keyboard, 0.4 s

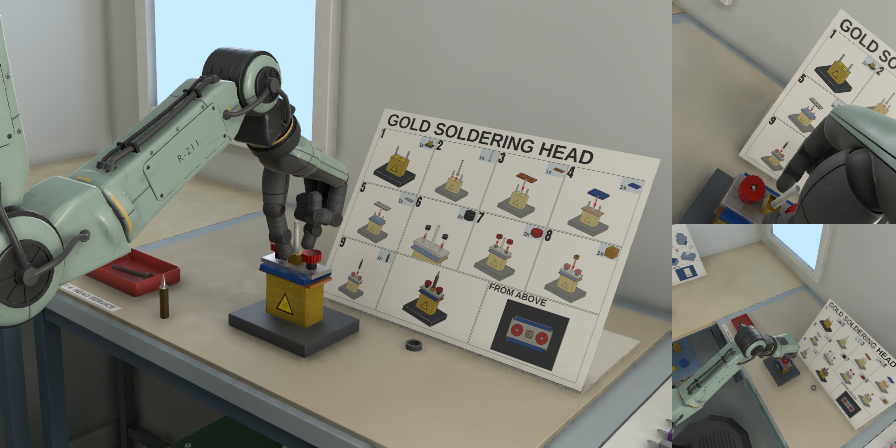R -37 375 1043, -2 100 4, 65 -2 76, 12, tips 19 35 148, 20 78 150, 8 53 78, -13 51 71. Camera 1360, 1 32 95, 100 -4 0

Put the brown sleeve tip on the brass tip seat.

> a5 r64 w1 x1 thumb 0 2 0 index 0 -1 0 middle 0 -2 9 ring 0 -2 6
